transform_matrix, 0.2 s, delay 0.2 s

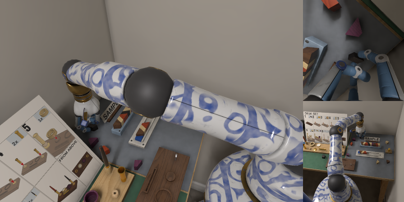R 629 -217 24, 0 0 -100, 97 -24 0, 33, tips 0 28 102, 19 10 145, -20 11 146. Base. Camera 348 259 606, 8 -73 -67, -100 -9 -2
matrix: 0.239 0.971 0.003 0.629 0.971 -0.239 -0.001 -0.217 0.000 0.003 -1.000 0.024; gripper: 0.033; thumb: 0.000 0.028 0.102; index: 0.019 0.010 0.145; middle: -0.020 0.011 0.146
base: 0.000 0.000 0.000

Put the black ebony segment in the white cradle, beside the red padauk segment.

gripper: 0.049; index: 0.030 0.017 0.146; middle: -0.030 0.018 0.146
